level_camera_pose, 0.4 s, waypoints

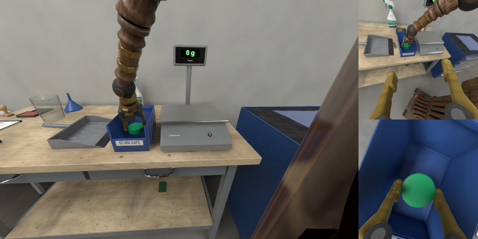R -199 277 485, -7 93 36, 98 0 20, 69. L -244 -22 77, 31 53 79, 90 -42 -7, 100. Camera 1245, 1 44 90, 100 -1 0
R450569371493593536598500520069 L439494269531553579590458493100

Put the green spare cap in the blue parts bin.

R450579371493593537598500520061
